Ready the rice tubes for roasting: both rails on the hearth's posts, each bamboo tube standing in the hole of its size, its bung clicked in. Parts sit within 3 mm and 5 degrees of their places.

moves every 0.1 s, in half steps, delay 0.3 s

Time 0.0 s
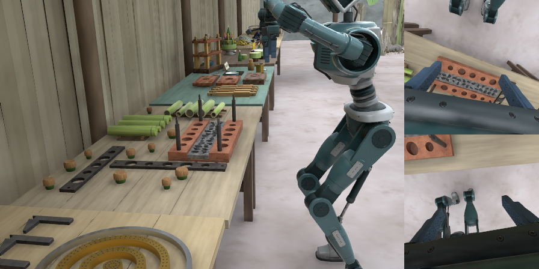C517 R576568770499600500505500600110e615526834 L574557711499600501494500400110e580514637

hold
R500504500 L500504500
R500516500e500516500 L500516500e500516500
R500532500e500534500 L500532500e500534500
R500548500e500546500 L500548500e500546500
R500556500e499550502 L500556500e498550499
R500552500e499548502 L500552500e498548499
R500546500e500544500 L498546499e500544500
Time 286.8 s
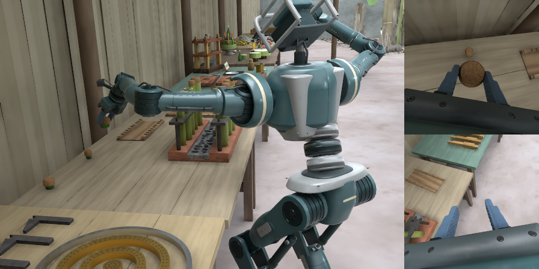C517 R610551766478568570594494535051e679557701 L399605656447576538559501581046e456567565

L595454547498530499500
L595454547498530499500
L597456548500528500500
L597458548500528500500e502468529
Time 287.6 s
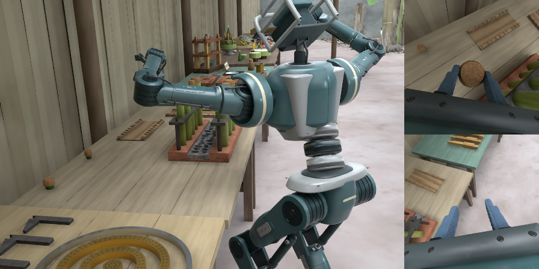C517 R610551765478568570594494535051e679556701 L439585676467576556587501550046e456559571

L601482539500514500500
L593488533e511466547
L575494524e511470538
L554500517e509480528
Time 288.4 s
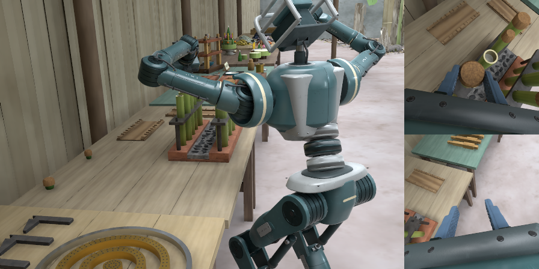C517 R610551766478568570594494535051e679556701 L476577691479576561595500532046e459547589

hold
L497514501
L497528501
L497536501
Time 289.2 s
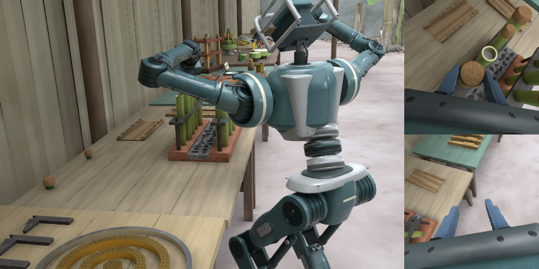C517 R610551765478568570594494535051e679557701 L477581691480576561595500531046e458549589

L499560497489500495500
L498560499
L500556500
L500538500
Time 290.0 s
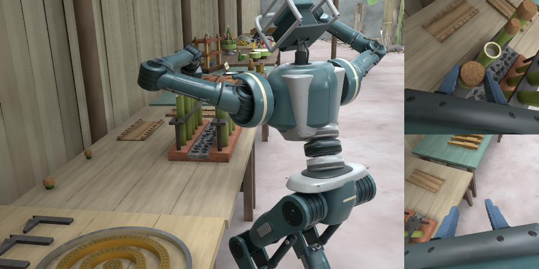C517 R611551765478567571594494535051e679557701 L477585691479575563595500532046e457552589

hold
L500528500495500497500e501498503
L500534500
L499550502493500497500
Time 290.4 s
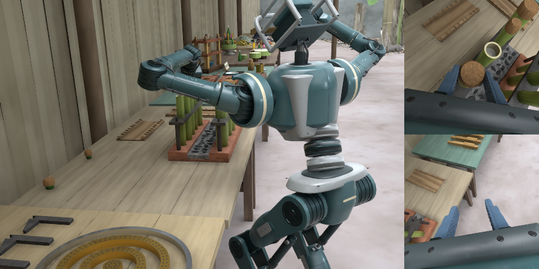C517 R611551765478567570594494535051e679557701 L477585691479576562595500532046e458551589

L499566502491500496500
L497568501489500495500
hold
L497556501488500492500
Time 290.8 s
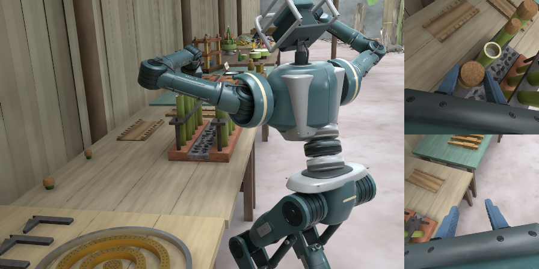C517 R611551765478567571594494535051e679557701 L477585691478575563595501532046e458551589

L499544502490500493500
L499542502
hold
hold
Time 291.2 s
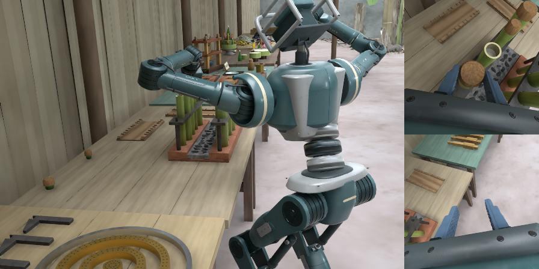C517 R611551765478567571594494535051e679557701 L477585691478574563595501532046e458551588

hold
L499522502495500497520
L499504502500500500500
L498498504
hold
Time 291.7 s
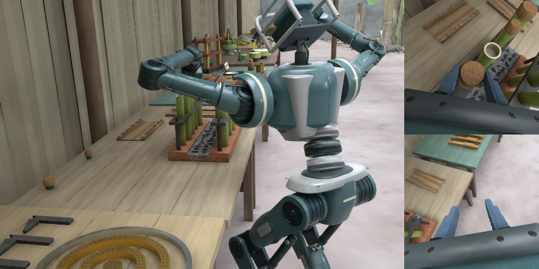C517 R611551765478567571594494535051e679557701 L477585691478574563595501532046e458551589

L501496498
hold
hold
hold
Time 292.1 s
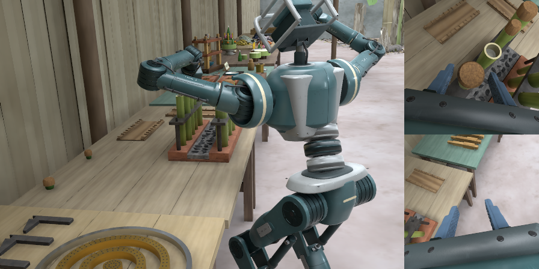C517 R610551765478568570594494535051e679557701 L477585691477574563595501532066e458551589

hold
hold
hold
hold
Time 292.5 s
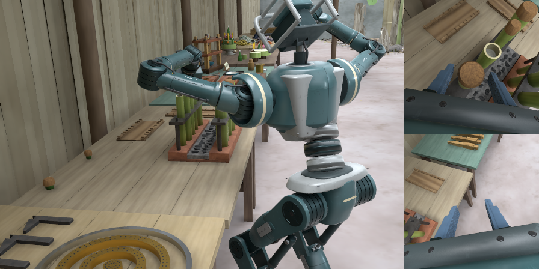C517 R610551765478568570594494535051e679557701 L477585691478574563595501532066e458551589

hold
hold
hold
hold
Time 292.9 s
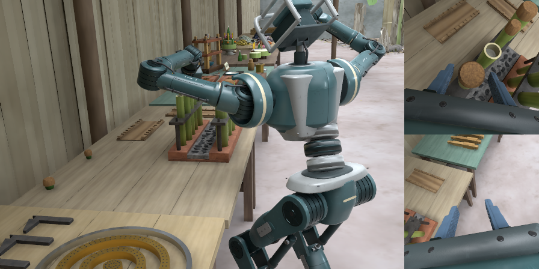C517 R610551765478568570594494535051e679557701 L477585691478574563595501532066e458551589

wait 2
L505484489
L507466475
L508450455495506497500
L501448436486514496500e503490451
L484460417480520495500e501502436
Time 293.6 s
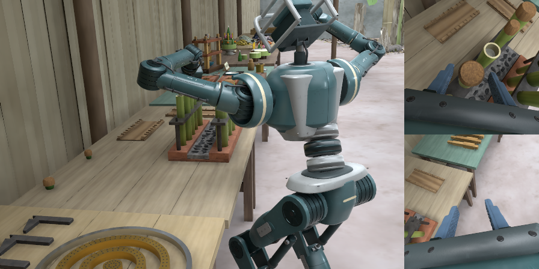C517 R610551766478568570594494535051e679557701 L478583690478574563595501532066e458551588

L463478405476524495500
L446500404474526494500
L437516408473528496500
L434528416472528498500
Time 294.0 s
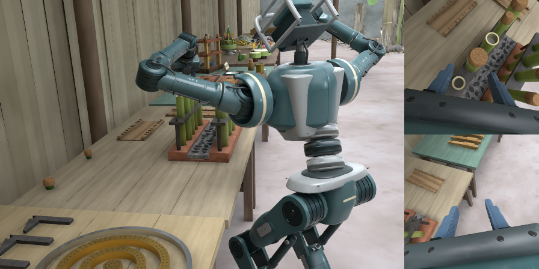C517 R610551766478568570594494535051e679556701 L476574676485581557597502522066e458550578

L431532421471528500500
L430536427471528500500
L430538432472528502500
L429540436471528504500
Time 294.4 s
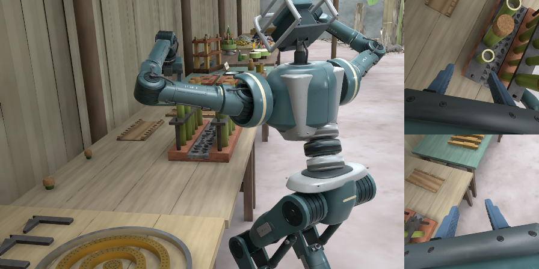C517 R610551765478568570594494535051e679556701 L463577657497590543600502503066e458557566

L430540438473528505500e502504492
L430540443473528505500
L429538444474528508500
L428540446473528510500
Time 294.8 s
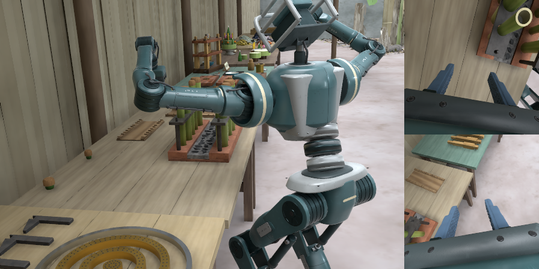C517 R610551765478568570594494535051e679556701 L449585643503597523598502482066e458562562

L427540448474528512500
L426540450474528512500
L425540452476528513500
L424540455475528515500
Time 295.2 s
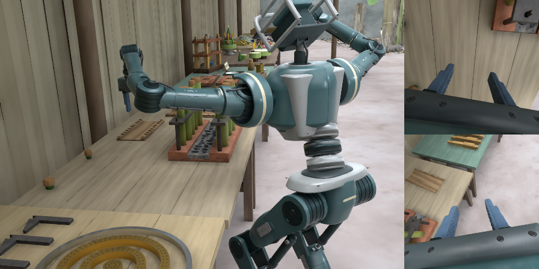C517 R610551766478568570594494535051e679556701 L434593631501600504593501463066e458563562

L424542455477528516500
L421542456479528517500
L418542457481528517500
L417542461480528519500e499502502
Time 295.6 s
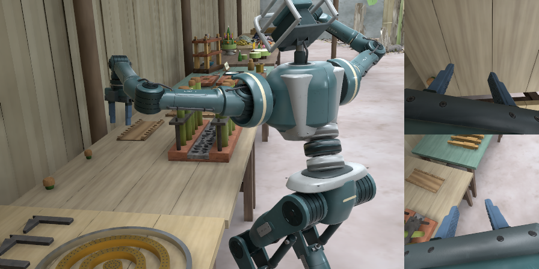C517 R610551765478568570594494535051e679556701 L418602621491599487583501445066e457564563

L416544463480528519500
L415544464481528522500
L413546464483528523500
L409546464484528524500
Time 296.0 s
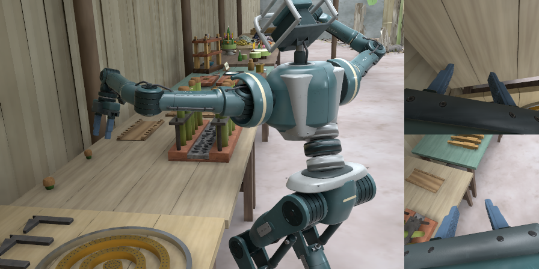C517 R610551765478568570594494535051e679556701 L401611612475594476570500429066e457566563

L406548465487528523500
L405550467487528523500
L404552468489528524500
L409550473492526523500
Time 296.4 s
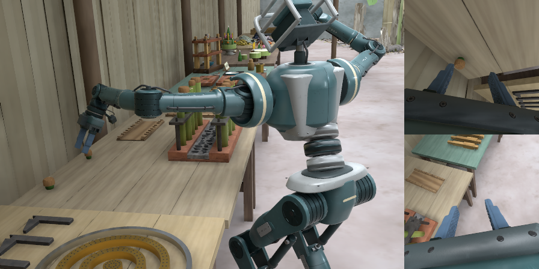C517 R610551765478568570594494535051e679556701 L383620604456585471555500416066e457568563

L416546472492522521500
L433538477494518517500
L452528484499512513500
L475514493501506507500
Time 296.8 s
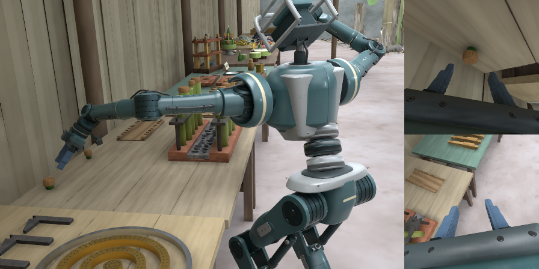C517 R610551765478568570594494535051e679556701 L366629598441576474540499408066e456572566

hold
hold
hold
L500518504
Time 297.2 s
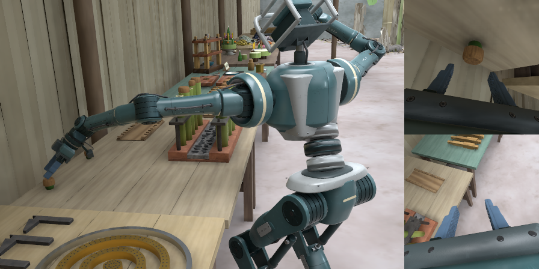C517 R610551765478568570594494535051e679556701 L356635594432570477531499405066e455575570

L499534506e496506518
L498542504e496506522
L499538502e498510519
L500524500
L500510500
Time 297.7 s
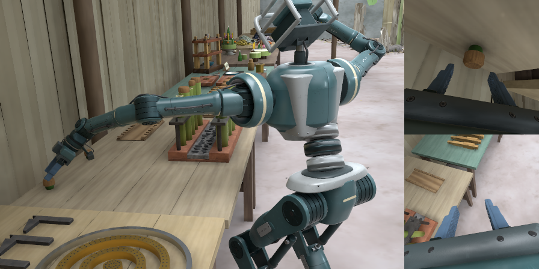C517 R610551765478568570594494535051e679556701 L356639594432570478531499405066e455576571

hold
L502500501
hold
L500500500500500500460
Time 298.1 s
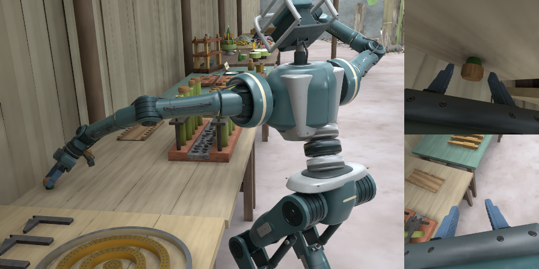C517 R610551765478568570594494535051e679557701 L356644594432570478531499405066e454577574

L500500500500500500460
L500500500500500500460
L500500500500500500460
L500498500500500500460
L500500500500500500490
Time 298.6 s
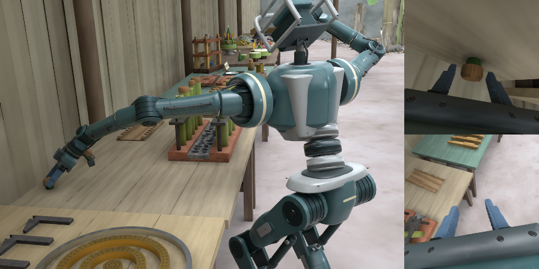C517 R610551765478568570594494535051e679557701 L356644594432570478531499405058e454577574

L500496500500500500490
L500480500500502500490
L502458505500504500490
L511436519500512500500
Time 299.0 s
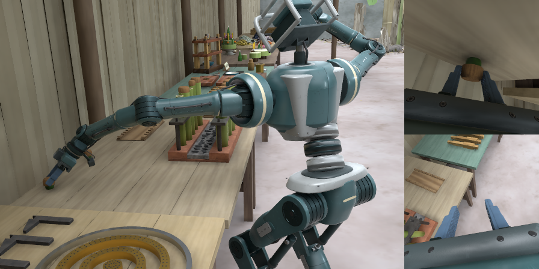C517 R610551765478568570594494535051e679557701 L356644595432570478531499405038e454577574

L524422538500518500500
L536416555500524500500
L546420566500528500500
L552426573500530500500
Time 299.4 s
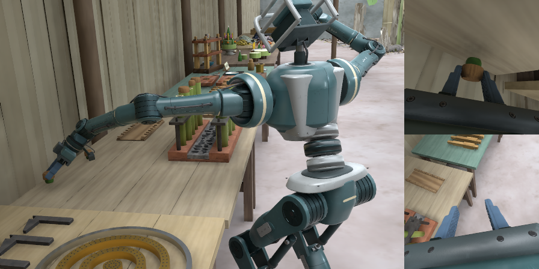C517 R610551766478568570594494535051e679557701 L357636596432570480527499404038e455574569

L555430575500530500500
L558434578500532500500
L562438580500534500500
L566442580501534498500
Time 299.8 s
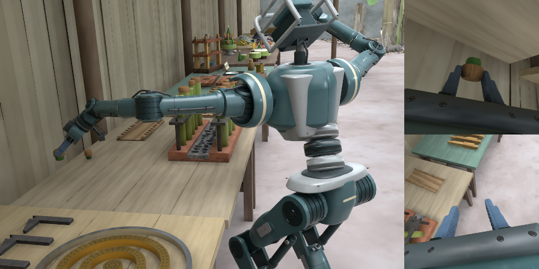C517 R610551765478568570594494535051e679557701 L365619609429570494508500400038e458571560

L569446579501534498500
L571448580500536500500
L573450581500536500500e499484506
L574452581500538500500e498482510
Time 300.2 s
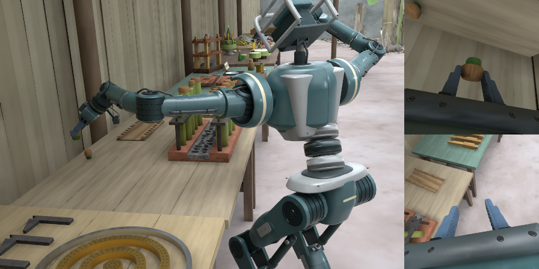C517 R610551765478568570594494535051e679557701 L378606626429570510485499401038e459570557

L577454580500538500500e498480514
L580458579500538500500
L582458580500538500500
L584460579501538498500
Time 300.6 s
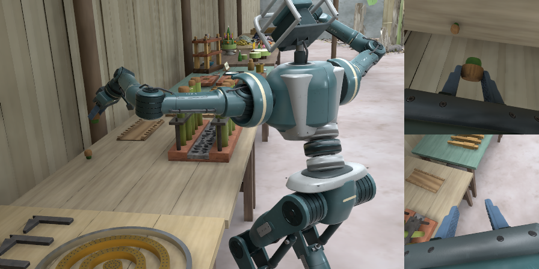C517 R610551765478568570594494535051e679556701 L393595642434570528460499408038e459567558

L585464578501536498500
L588468577500536500500
L589470575500538500500e498472532
L591472574500538500500e499470535
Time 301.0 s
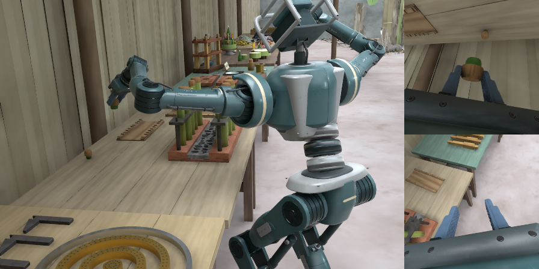C517 R610551765478568570594494535051e679557701 L408588657443570543439499420038e458563563

L592472572500536500500e499472539
L597478572500534500500e499476544
L597482570500534500500e500478547
L598484568500534500500e502478547
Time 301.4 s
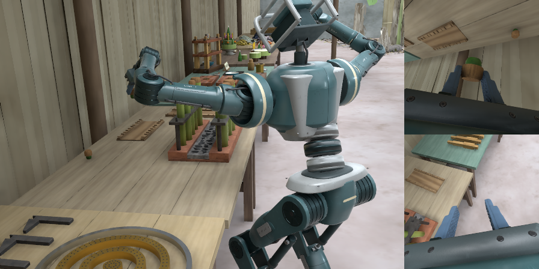C517 R610551766478568570594494535051e679557701 L426581673456570556421499439038e457558570

L599486566501534498500e505478551
L601490563501532498500e507478552
L602496561500530500500
L599500558502526501500
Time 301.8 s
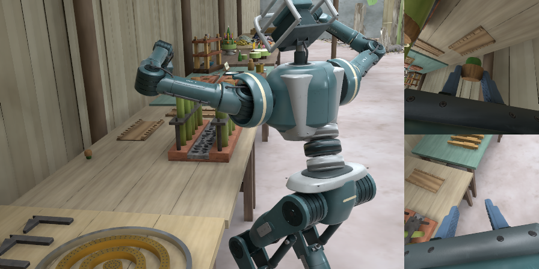C517 R610551765478568570594494535051e679556701 L449576690473570566407499463038e457553580

L591504551500524500500
L572504540501518498500
L553504529501514498500
L527502513
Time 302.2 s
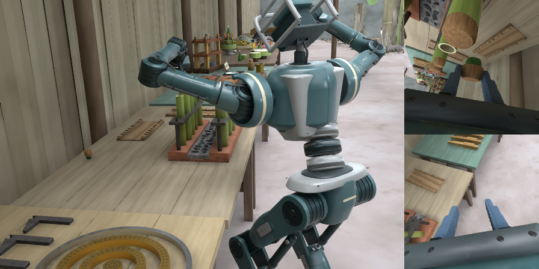C517 R610551765478568570594494535051e679556701 L470575703488570570401499484038e459549592

L509500504
hold
hold
hold
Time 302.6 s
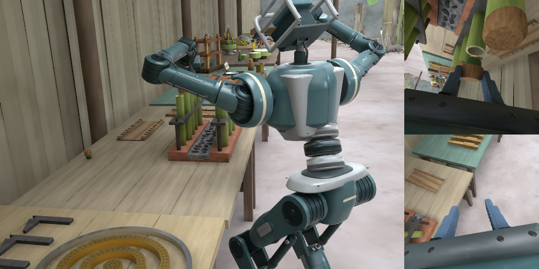C517 R610551766478568570594494535051e679556701 L482576709496570571400500494038e460548599

hold
hold
L498500499
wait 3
L499518502499500502500e500500500
L501534503e499504502
L501542503e497510501
L499538502
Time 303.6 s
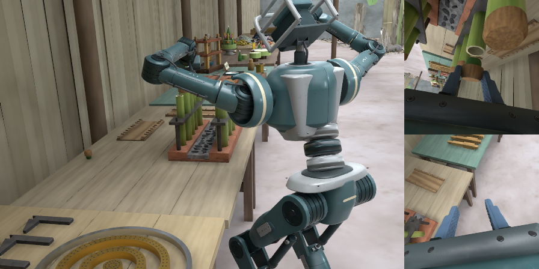C517 R610551765478568570594494535051e679556701 L481576709496570571400500494038e460548599

L500540500498500499500
L500540500496500498500
L500546500493500497500
L500560500488500497500
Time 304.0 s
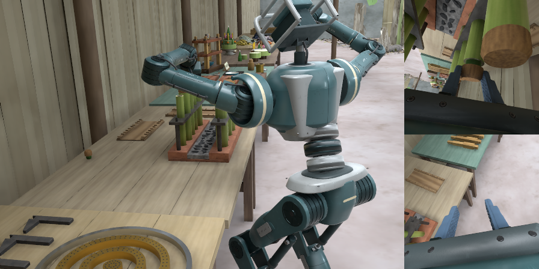C517 R610551766478568570594494535051e679557701 L481583709496570571400499494038e460550599

L501562498
L501558498
L498546499488500497500
L498534499
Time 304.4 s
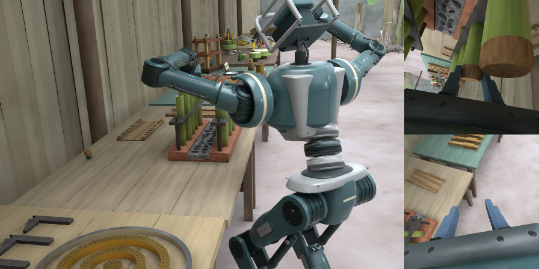C517 R611551765478567571594494535051e679557701 L481585710496569572400499495038e459551599

L500532500
L500532500490500498500
hold
hold
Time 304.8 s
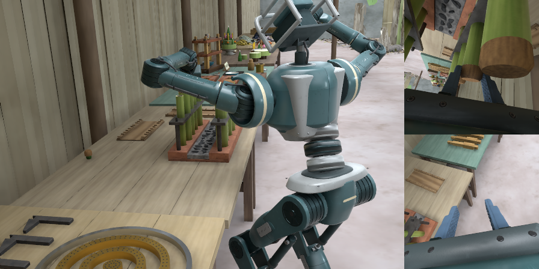C517 R611551765478567571594494535051e679557701 L481585710496569572400499495038e459551599

L501516498496500500520
L500504500499500502500
L499500502
L501494503500500500500
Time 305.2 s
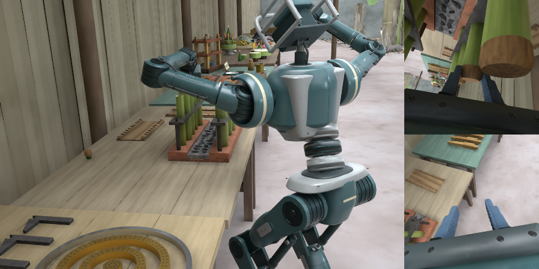C517 R611551765478567571594494535051e679557701 L481585710496569572400499495038e459551599

L501496498
hold
hold
hold
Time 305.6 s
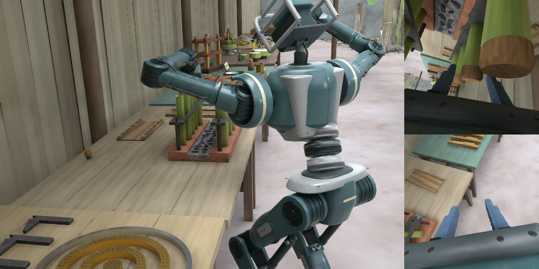C517 R610551766478568570594494535051e679557701 L481586710495569572400499495058e459551599

L501484489
L499468473
L490452456e496486456
L473448445500498500500e496488443
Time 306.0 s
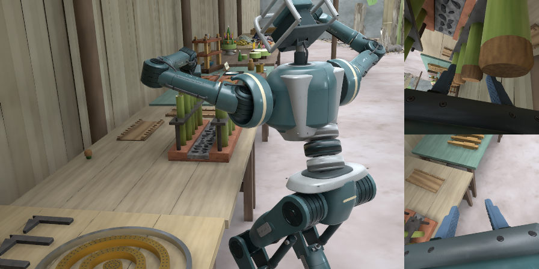C517 R610551765478568570594494535051e679557701 L481585710496569572400499495058e459551599

L447456440500490500500
L422474439500482500500
L407494445500476500500
L399508452498474499500
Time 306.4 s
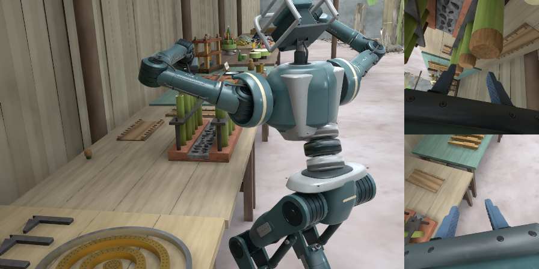C517 R610551765478568570594494535051e679556701 L478575700494569572400499493058e458549591

L395522460498470499500
L393530465500468500500e497518468
L395538469500468500500e498516475
L398542472500468500500e498518481
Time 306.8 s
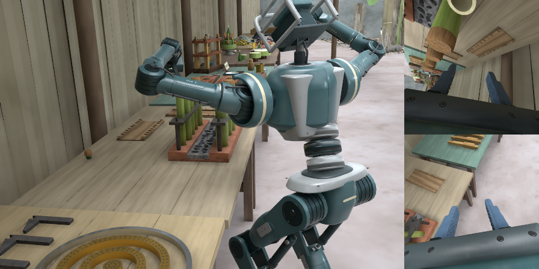C517 R610551765478568570594494535051e679557701 L458574689482570570403499476058e457553579

L399550475498468499500e497518492
L400554477500466500500
L403556481500466500500
L407560483500466500500
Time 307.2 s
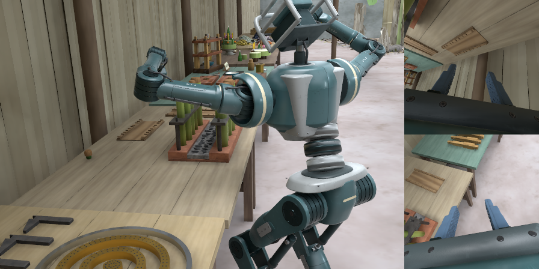C517 R610551765478568570594494535051e679557701 L437583682467570564411499455058e457557573

L410562484500466500500
L410566484500466500500
L412570485500468500500
L416572487500468500500
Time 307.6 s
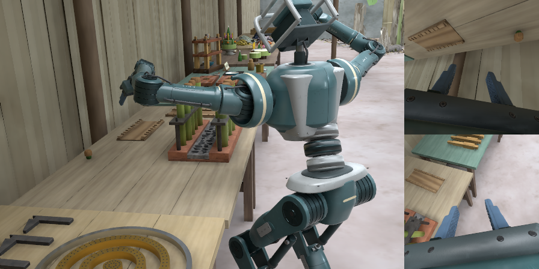C517 R610551765478568570594494535051e679557701 L416595678453570554424500435058e456561574

L417574488500470500500e497510545
L420576487499470502500e498516547
L422576488499472502500e499520553
L425578487500474500500e500530557
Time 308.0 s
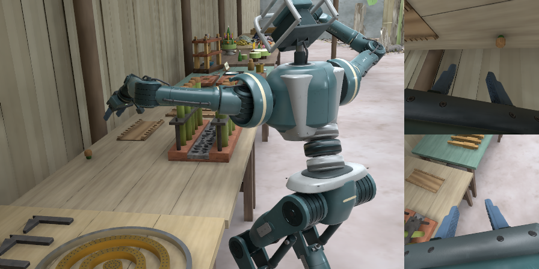C517 R610551765478568570594494535051e679557701 L401607675444570543439500421058e455564580

L429574487500480500500
L435568487500486500500
L448552489
L463536489500498500500
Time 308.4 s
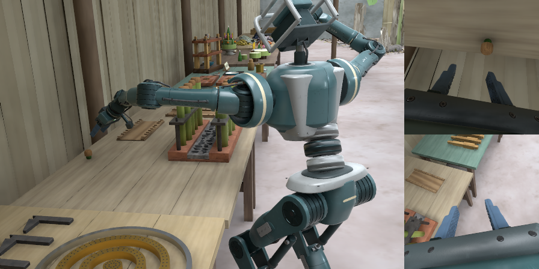C517 R610551766478568570594494535051e679556701 L382626672435570529458499409058e454568591

L481518493
hold
L499500502
hold
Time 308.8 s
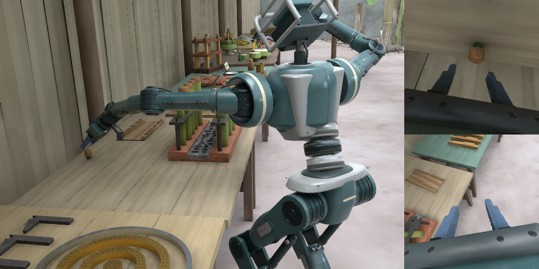C517 R610551765478568570594494535051e679556701 L372636669434571526462499407058e455575599

hold
L500516500
L501532498
L499542497
L498538499
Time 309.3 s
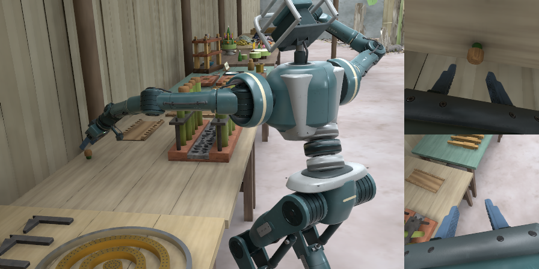C517 R610551765478568570594494535051e679556701 L372636669434570526462499408058e455576600

L500524500
hold
hold
L500500500500500500460
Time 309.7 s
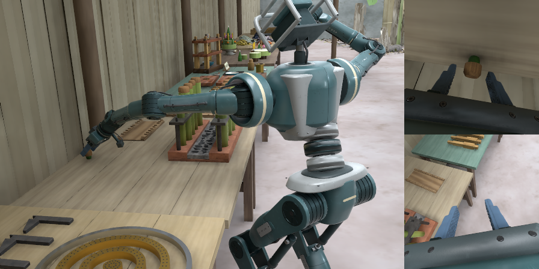C517 R610551765478568570594494535051e679556701 L372644669434571526462499408058e456580602

L500500500500500500460
L500500500500500500460
L502500501500500500460
L500500500500500500463
